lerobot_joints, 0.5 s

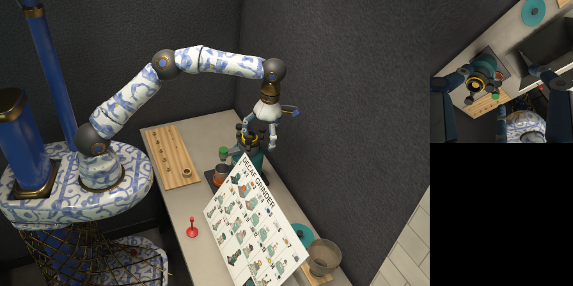R joints -29 49 -57 60 38 89 121, 623 23 1114, 0 -1 -100, -75 -66 1, 107, tips 0 -62 147, 53 31 147, -53 31 147. Torso joints 578. Base. Camera 376 -935 1957, 6 74 -67, 100 -6 2
{"j1.pos": -28.8, "j2.pos": 48.7, "j3.pos": -56.6, "j4.pos": 59.9, "j5.pos": 38.2, "j6.pos": 88.5, "j7.pos": 121.5, "grip.pos": 75, "thumb_x.pos": 0.0, "thumb_y.pos": -62.1, "thumb_z.pos": 147.0, "index_x.pos": 52.6, "index_y.pos": 30.5, "index_z.pos": 147.4, "middle_x.pos": -52.9, "middle_y.pos": 30.7, "middle_z.pos": 147.0, "t1.pos": 577.8, "forward.pos": 0.0, "left.pos": 0.0, "turn_left.pos": 0.0}

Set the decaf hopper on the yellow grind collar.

{"j1.pos": -10.8, "j2.pos": 60.0, "j3.pos": -51.3, "j4.pos": 44.4, "j5.pos": 41.9, "j6.pos": 88.6, "j7.pos": 116.6, "grip.pos": 86, "thumb_x.pos": 0.0, "thumb_y.pos": -68.8, "thumb_z.pos": 147.0, "index_x.pos": 60.0, "index_y.pos": 34.1, "index_z.pos": 147.2, "middle_x.pos": -59.3, "middle_y.pos": 34.2, "middle_z.pos": 146.9, "t1.pos": 577.7, "forward.pos": 0.1, "left.pos": -0.1, "turn_left.pos": 0.0}
